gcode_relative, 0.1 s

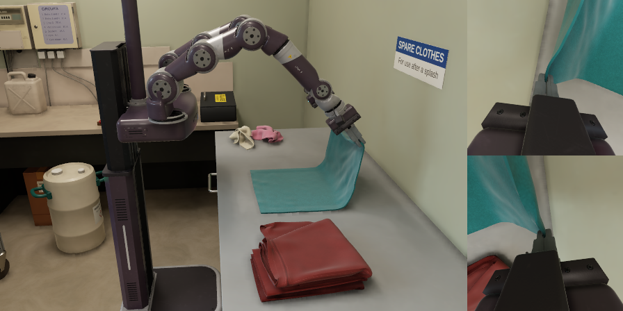R 689 -272 1047, 62 -9 -78, 79 1 62, 4. L 693 35 1045, 60 -15 -79, -80 -4 -60, 5. Base. Camera 207 -1519 1534, 5 92 -38, 100 -6 -2

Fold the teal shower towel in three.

T1 G91 G1 X3.6 Y0.4 Z-2.2 A0.2 B-0.3 C0.0 S0.0
T2 G91 G1 X4.1 Y0.0 Z-2.1 A0.0 B0.0 C0.0 S6.4
